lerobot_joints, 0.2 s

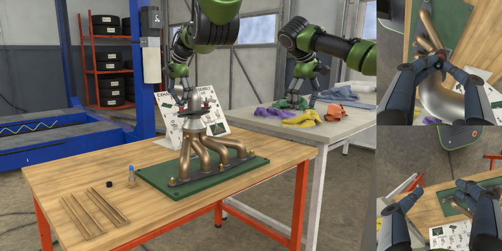R joints 3 -24 132 -42 -109 -96, 290 -300 282, 0 1 -100, 18 98 0, 62, tips 0 -40 145, 12 39 146, -12 39 147. L joints -29 38 57 -23 -70 -135, 653 -59 278, -12 -2 -99, 97 22 -12, 8, tips 0 14 144, 12 -11 146, -12 -11 146. Torso joints 791. Base. Camera -194 572 453, 76 -60 -25, -62 -78 -1
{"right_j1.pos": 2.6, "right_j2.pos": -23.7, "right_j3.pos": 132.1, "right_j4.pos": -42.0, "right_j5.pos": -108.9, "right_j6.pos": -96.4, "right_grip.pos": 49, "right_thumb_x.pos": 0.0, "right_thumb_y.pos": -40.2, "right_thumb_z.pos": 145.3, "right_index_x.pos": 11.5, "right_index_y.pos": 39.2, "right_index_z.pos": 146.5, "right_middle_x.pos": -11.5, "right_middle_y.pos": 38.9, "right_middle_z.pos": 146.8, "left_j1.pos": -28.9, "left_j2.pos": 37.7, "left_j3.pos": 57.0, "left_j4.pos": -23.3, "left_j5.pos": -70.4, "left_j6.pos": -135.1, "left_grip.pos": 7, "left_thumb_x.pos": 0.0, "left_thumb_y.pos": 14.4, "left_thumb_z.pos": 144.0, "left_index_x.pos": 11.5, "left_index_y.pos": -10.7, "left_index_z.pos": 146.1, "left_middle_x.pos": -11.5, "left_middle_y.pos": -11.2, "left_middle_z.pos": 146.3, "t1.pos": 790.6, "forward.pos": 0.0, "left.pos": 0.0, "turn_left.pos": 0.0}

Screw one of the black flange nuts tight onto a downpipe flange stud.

{"right_j1.pos": 2.6, "right_j2.pos": -23.7, "right_j3.pos": 132.1, "right_j4.pos": -42.0, "right_j5.pos": -108.9, "right_j6.pos": -96.4, "right_grip.pos": 49, "right_thumb_x.pos": 0.0, "right_thumb_y.pos": -40.5, "right_thumb_z.pos": 145.3, "right_index_x.pos": 11.5, "right_index_y.pos": 39.0, "right_index_z.pos": 146.8, "right_middle_x.pos": -11.5, "right_middle_y.pos": 38.9, "right_middle_z.pos": 146.8, "left_j1.pos": -27.2, "left_j2.pos": 35.0, "left_j3.pos": 61.3, "left_j4.pos": -8.7, "left_j5.pos": -63.0, "left_j6.pos": -165.1, "left_grip.pos": 0, "left_thumb_x.pos": 0.0, "left_thumb_y.pos": 1.4, "left_thumb_z.pos": 138.9, "left_index_x.pos": 11.5, "left_index_y.pos": 0.2, "left_index_z.pos": 141.3, "left_middle_x.pos": -11.5, "left_middle_y.pos": -0.9, "left_middle_z.pos": 142.0, "t1.pos": 790.5, "forward.pos": 0.1, "left.pos": -0.1, "turn_left.pos": 0.0}
